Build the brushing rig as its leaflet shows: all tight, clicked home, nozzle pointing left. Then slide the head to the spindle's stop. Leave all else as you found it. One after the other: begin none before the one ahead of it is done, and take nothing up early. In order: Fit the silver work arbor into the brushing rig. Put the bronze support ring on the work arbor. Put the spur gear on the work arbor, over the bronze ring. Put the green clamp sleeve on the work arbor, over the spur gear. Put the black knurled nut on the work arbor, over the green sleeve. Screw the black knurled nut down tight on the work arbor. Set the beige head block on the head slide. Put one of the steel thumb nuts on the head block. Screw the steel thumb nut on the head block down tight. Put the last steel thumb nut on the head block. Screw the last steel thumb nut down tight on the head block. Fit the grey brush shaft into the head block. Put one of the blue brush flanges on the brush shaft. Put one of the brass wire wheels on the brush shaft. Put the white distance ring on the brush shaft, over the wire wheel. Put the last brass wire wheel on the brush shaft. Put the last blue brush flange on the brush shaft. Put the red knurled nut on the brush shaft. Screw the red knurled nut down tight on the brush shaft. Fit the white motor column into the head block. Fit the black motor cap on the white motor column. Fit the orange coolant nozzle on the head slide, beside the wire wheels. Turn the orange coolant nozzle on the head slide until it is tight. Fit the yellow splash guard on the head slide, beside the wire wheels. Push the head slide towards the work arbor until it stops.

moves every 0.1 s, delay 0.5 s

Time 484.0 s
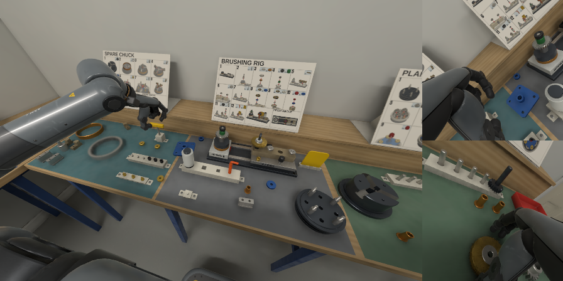C542 R715631282501600501570499571084t517496624i528597625m506597624r487540566e629546224 L447578360500600500458500409021t517480608i526428609m506456575r487460567e380558273 E515542

Rt500505500i499495500m500494501
Ri500495500m500495500
R499501499t500504500i499495500m500495500
Rt500505500i499495500m500495500
Ri499495500m500495500
Rt500505500i500495500m500495500
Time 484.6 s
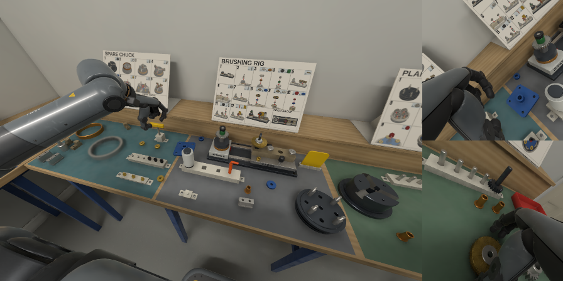C542 R715630283501600501570499571081t517498624i528595625m506596625r487540566e629546224 L447578360499600500458500409021t517480608i526428609m506456575r487460567e380558274 E515542

Rt500499500i500499500m500495500
Rt500499500m500495500
Rm500495500
Rm500495500
Rt500504500i500498500m500499500
Rt500512500i500494500m500496500r500500498
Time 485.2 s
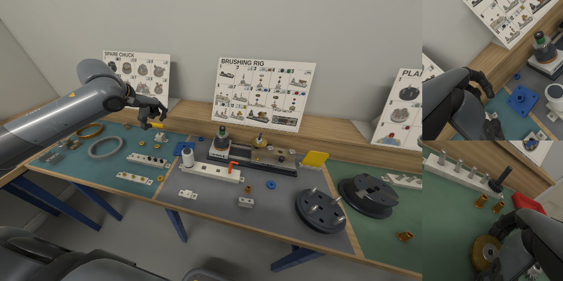C542 R715630282501600500570499571068t517504624i527588625m506590624r487540566e628545224 L447578360499600500458500409021t517480608i526428609m506456575r487460567e380558274 E515542

Rt501520500i499491500m500492499r500500497
Rt501521499i499490500m500490499
Rt501521499i499488500m500488499r500500497
Rr500500497
R500496500
R500491500r500500497
R500483500
R500478500
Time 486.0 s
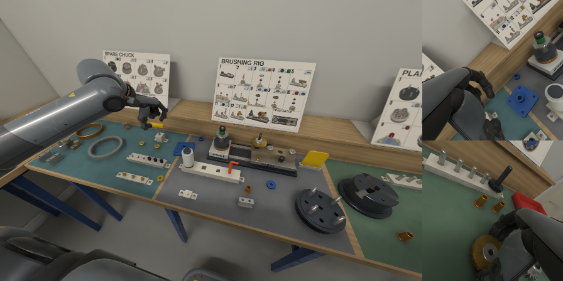C542 R715630282501600500570499571065t517506624i527587625m506587624r487540563e628545224 L447578360499600500458500409021t517480608i526428609m506456575r487460567e380558274 E515542

R500475500t502521499r500501498
R499477500
R500485500
Rr500501499
hold
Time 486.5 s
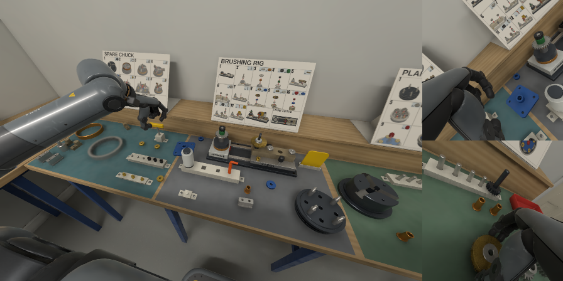C542 R715626282500600500570500571064t516505624i527586625m506586625r487540559e628544223 L447578360499600500458500409021t517480608i526428609m506456575r487460567e379558273 E515542

hold
R497487501
R493474504500499500500
R480469510500495500500
R467473517500491500500
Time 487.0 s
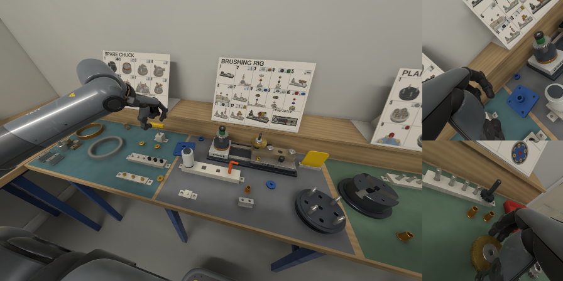C542 R715618282500600500570500571064t517505624i527586625m506586625r487542557e627540220 L447578360499600500458500409021t517480608i526428609m506456575r487460567e380558274 E515542

R459480522500488500500
R456487524500487501500 L500500500
R454492524500486501500
R453493525500487501500
R453492525500487501500
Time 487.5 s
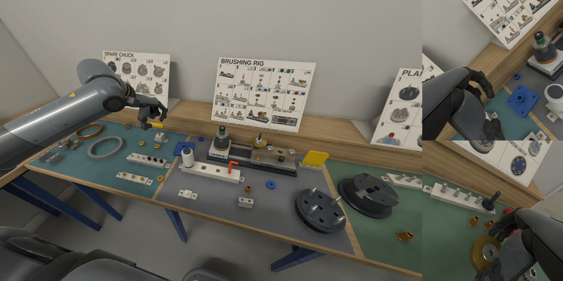C542 R709609285500600500567500574064t517505624i527586625m506586625r487542557e626536215 L447578360499600500458500409021t517480608i526428609m506456575r487460567e379558274 E515542

R454492524500487501500
R454492525500487501500
R454492525500487500500
R454492525500487500500
R453493524500487501500
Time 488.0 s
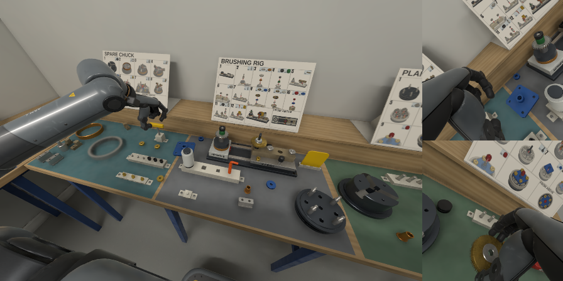C542 R687603297500600500549500587064t517505624i527586625m506586625r487542557e623530207 L447578360499600500458500409021t517480608i526428609m506456575r487460567e379558274 E515542

R454492524500487501500
R454492524500487501500
R454492525500487500500
R454492525500487500500
R454492524500487501500
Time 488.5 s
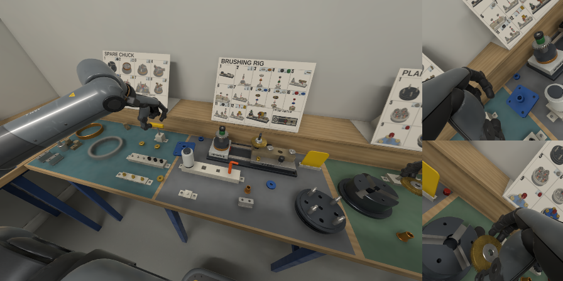C542 R660598311501600500525500597064t517505624i527586625m506586625r487542557e622529207 L447578360499600500458500409021t517480608i526428609m506456575r487460567e380558274 E515542

R455492524500487501500
R454492525500487501500e503501522
R454492524500487500500
R454491525501487500500
R454493524500487500500
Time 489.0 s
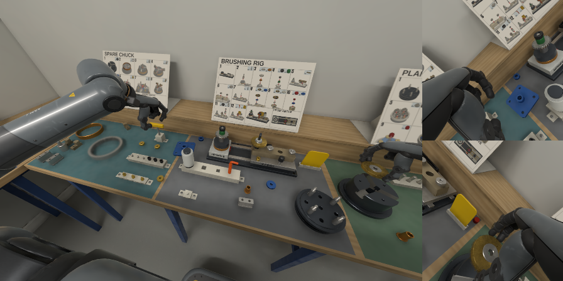C542 R635594324501600499501501600064t517505624i527586625m506586625r487542557e624530212 L447578360499600500458500409021t517480608i526428609m506456575r487460567e380558273 E515542

R454492524500487501500
R454492524500487501500
R454492524500488500500
R454492524501488500500
R455492524501487500500
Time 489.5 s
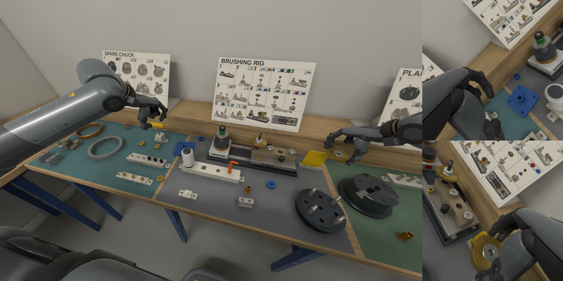C542 R610590337500600499476501597064t517505624i527586625m506586625r487542557e626532224 L447578360499600500458500409021t517480608i526428609m506456575r487460567e380558274 E515542

R455492524500487500500e488501539
R454492524500487500500e485500539
R454493524500487500500e482502539
R454494524501486501500e479504540
R457497523501485501500
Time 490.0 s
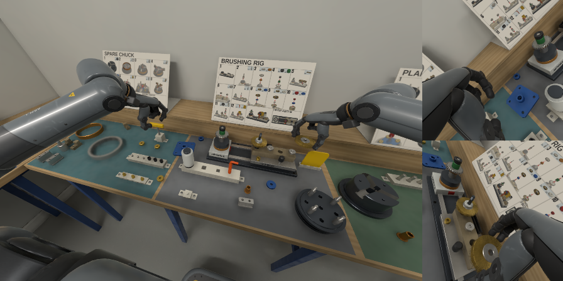C542 R588586349500600499456501590064t517505624i527586625m506586625r487542557e624535242 L447578360499600500458500409021t517480608i526428609m506456575r487460567e380558273 E515542

R468506517500490500500
R480512510
R491509504
hold
hold
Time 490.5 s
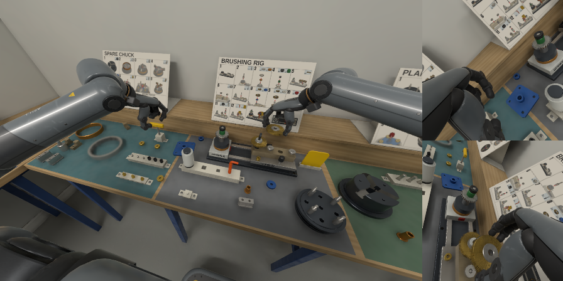C542 R563582362500600499435501576064t517505624i527586625m506586625r487542557e616536263 L447578360499600500458500409021t517480608i526428609m506456575r487460567e380558273 E515542

hold
R500505499502500500500
R499509498504500500500
R499510498
R500508498
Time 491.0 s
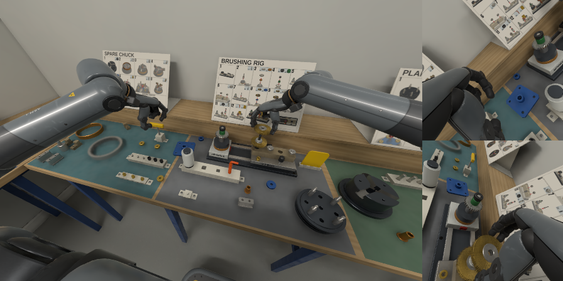C542 R553586367501600499429501570064t517505624i527586625m506586625r487542557e610539272 L447578360499600500458500409021t517480608i526428609m506456575r487460567e380558274 E515542

R500507499
R500506500
hold
R500504500t503521499r500501499
hold
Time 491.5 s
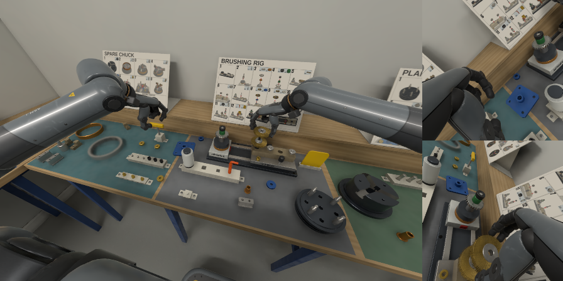C542 R553589367500600503429499570064t517505624i527586625m506586625r487542557e611540271 L447578360499600500458500409021t517480608i526428609m506456575r487460567e380558274 E515542

hold
R500498500
R500492500
R500492500
hold
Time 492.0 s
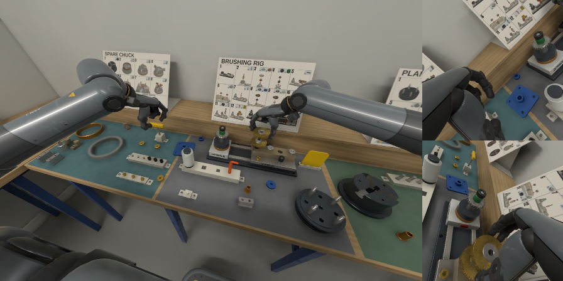C542 R553590367500600503429498570064t517505624i527586625m506586624r486542556e612541271 L447578360499600500458500409021t517480608i526428609m506456575r487460567e380558274 E515542

R500499499500500499500
hold
hold
R500502501499500501500t500521498
R500505501
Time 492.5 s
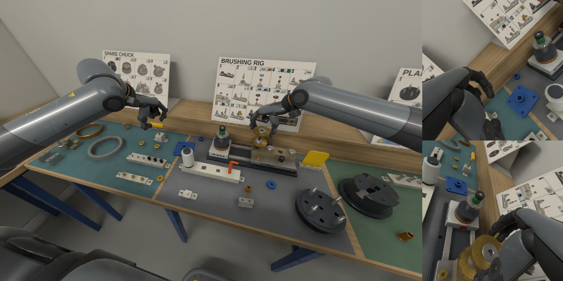C542 R553588367500600503429499570064t518505624i527586625m506586625r486543556e612540270 L447578360499600500458500409021t517480608i526428609m506456575r487460567e380558273 E515542

R500507500
R500506500
R500503500
hold
R500500499
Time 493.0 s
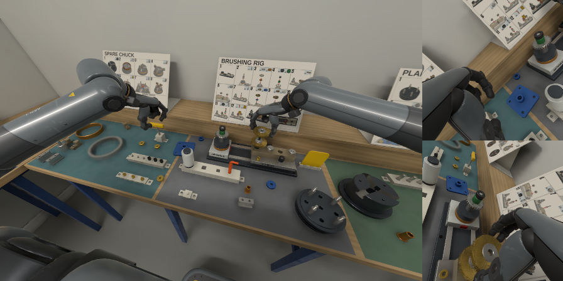C542 R553589367501600502429499570064t518505624i527586625m506586625r486543556e611540271 L447578360499600500458500409021t517480608i526428609m506456575r487460567e380558273 E515542

hold
hold
R500507500e500500500
R500514500e500501500
R500514500
R500511500
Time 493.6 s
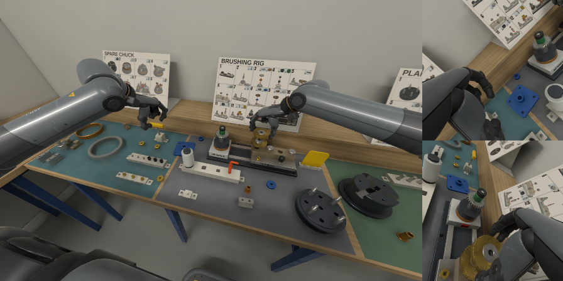C542 R553591367500600502429499570064t517505623i527586625m506586625r486543556e611541271 L447578360499600500458500409021t517480608i526428609m506456575r487460567e380558273 E515542

R500508500
R500507500
hold
hold
hold
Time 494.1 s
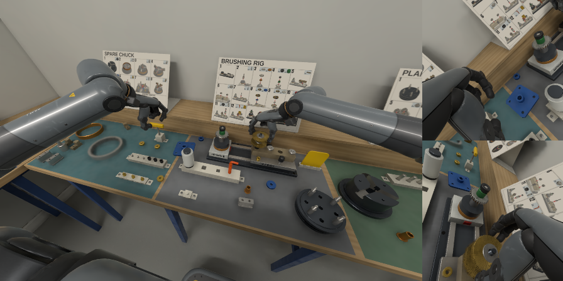C542 R553596367500600502429499570064t517505623i527586625m506586625r486543556e611542271 L447578360499600500458500409021t517480608i526428609m506456575r487460567e380558273 E515542

R500501499
R500502499
hold
hold
Rt501511500i500495500m500495499 L513503502499501499500t500505500i501495500
Rt501500500i500499500m500499500 L528507504499503498500
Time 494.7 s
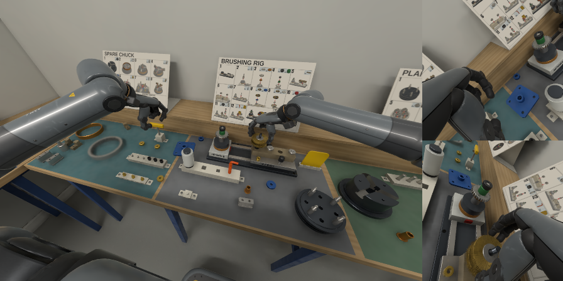C542 R553599367500600502429499570064t517505623i527586625m506586625r486543556e611543271 L447578360499600500458500409021t517480608i526428609m506456575r487460567e380558273 E515542

R501500500t500499500i500501500m500501500 L540510505499505498500
R501498500t500499500i500502500m500502500 L547512504498507497500e512499529
R500486500t500499500i500502500m500502500 L551513503498507497500
R501473500t500498500i500503500m500503500 L553514501498507497500
R506461495500502500500t500493500i501508500m500509500r500499504 L553513498499507497500
R513459488500505500500i501508500r500497506 L554512494499506497500
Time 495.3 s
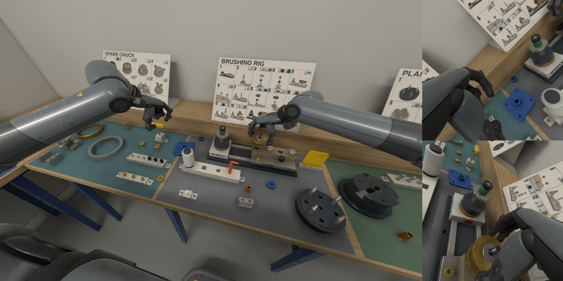C542 R553599367501600502429499570065t516504623i527586625m506586624r486543556e612543272 L451579361500600499457499410025t517482608i527425609m506456575r487460567e381554276 E515542

R525471477500511500500t500496500r500497507e516481471 L553511490499506498500
R536485469499516500500r500499506e522485458 L552512486499506498500
R540494465499518501500r500500505e522489452 L550512483499506498500
R540497465500517501500e518490451 L549512480498506497500
R540498465499517500500 L546513476498506497500
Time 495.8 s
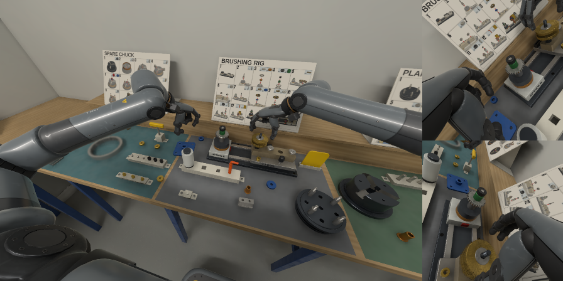C542 R554589366500600502430499571075t516500623i528591625m506592625r486542557e612540269 L479587362504600495445498416029t517484608i527423609m506456575r487460567e391561294 E515542

R540498465499517500500 L544513474498507498500
R540498465499517500500 L544513472498507498500
R540497465499517500500 L544513471498506498500
R540497465499517500500 L545513473498506498500
R540497465499517500500 L545514476497507498500
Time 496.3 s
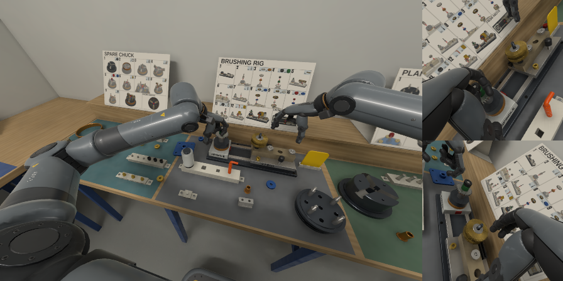C542 R572580351500600502451498587085t516496623i528597625m506597624r487540566e622532248 L507593354507599491436497423029t517484608i527423609m506456575r487460567e406571308 E515542

R539498466499517500500 L546515478497507498500
R536498468499516500500 L547516480498507498500
R528498475499512500500 L543522483498506498500
R520499483499509500500 L536529486498505498500
R510499492 L522531492499503498500
